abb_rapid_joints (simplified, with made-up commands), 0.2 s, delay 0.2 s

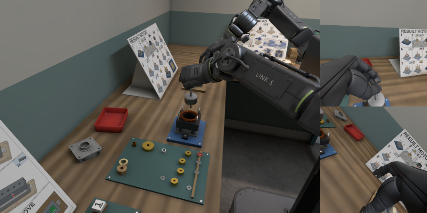R joints 131 47 -115 129 80 -65 75, 452 -118 172, 0 0 -100, 98 18 0, 81, tips 13 -11 103, 20 88 105, 6 90 105, -8 34 56, -18 33 50. L joints 117 70 -105 124 81 -41 86, 506 156 210, 10 -70 -71, -99 -13 0, 2, tips 13 -31 104, 20 -44 105, 5 -45 105, -9 -36 48, -18 -35 43. Torso joints 641. Base. Camera 433 777 482, 23 -83 -51, -96 -28 2
T_ROB_R: MoveAbsJ [131.3,47.1,-114.8,129.1,79.6,-65.4,74.6], v10, fine, tool0;
T_ROB_R: g_MoveTo 80.6;
T_ROB_R: Set_thumb [12.7,-10.6,103.2];
T_ROB_R: Set_index [20.3,88.0,104.7];
T_ROB_R: Set_middle [5.6,90.0,105.2];
T_ROB_R: Set_ring [-8.4,33.9,55.7];
T_ROB_R: Set_little [-17.9,32.5,49.8];
T_ROB_L: MoveAbsJ [117.0,69.8,-105.4,123.5,80.7,-41.1,85.7], v10, fine, tool0;
T_ROB_L: g_MoveTo 1.7;
T_ROB_L: Set_thumb [12.7,-30.6,103.6];
T_ROB_L: Set_index [19.8,-44.3,105.1];
T_ROB_L: Set_middle [5.3,-45.4,105.1];
T_ROB_L: Set_ring [-8.9,-35.8,47.5];
T_ROB_L: Set_little [-18.4,-34.7,43.3];
Set_torso [640.6];
Set_base [0.0,0.0,0.0];

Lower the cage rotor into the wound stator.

T_ROB_R: MoveAbsJ [131.4,47.1,-114.7,129.1,79.7,-65.4,74.6], v10, fine, tool0;
T_ROB_R: Set_index [20.5,89.2,104.2];
T_ROB_R: Set_middle [5.7,90.0,105.2];
T_ROB_R: Set_ring [-8.4,34.0,55.8];
T_ROB_R: Set_little [-17.6,32.6,49.2];
T_ROB_L: MoveAbsJ [115.4,69.8,-107.6,125.4,75.6,-38.7,89.4], v50, fine, tool0;
T_ROB_L: g_MoveTo 0.0;
T_ROB_L: Set_thumb [13.3,-38.9,100.9];
T_ROB_L: Set_index [19.4,-42.8,104.6];
T_ROB_L: Set_middle [5.2,-40.2,102.7];
T_ROB_L: Set_ring [-9.0,-36.0,47.3];
T_ROB_L: Set_little [-17.9,-33.9,43.9];
Set_base [-0.2,-0.2,0.0];
